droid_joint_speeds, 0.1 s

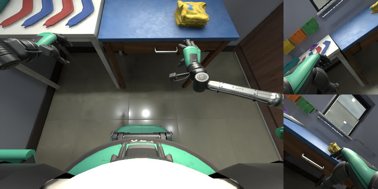R joints 53 65 -81 120 -36 -56 108, 550 -206 748, 65 3 -76, 76 0 65, 92, tips 15 -8 124, 21 96 127, 4 101 126, -13 101 122, -28 101 104. L joints 89 96 -94 130 34 -36 63, 497 331 819, 25 -5 -97, -97 0 -25, 68, tips 15 -5 124, 21 -88 125, 4 -88 126, -13 -88 122, -27 -89 109. Torso joints 165. Base. Head 0 56. Camera 163 0 1179, 36 0 -93, 0 -100 0

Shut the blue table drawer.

[0.05, 0.32, 0.05, 0.27, 0.27, 0.14, -0.11, 0.04, 0.000, 0.000, 0.000, 0.000, 0.000, 0.000, 0.000, 0.000, 0.000, 0.000, 0.000, 0.000, 0.000, 0.000, 0.000, 0.00, 0.00, 0.00, 0.00, 0.00, 0.00, 0.00, 0.28, 0.000, 0.000, 0.000, 0.000, 0.000, 0.000, 0.000, 0.000, 0.000, 0.000, 0.000, 0.000, 0.000, 0.000, 0.000, 0.000, 0.000, 0.000, 0.00, 0.00, 0.00]
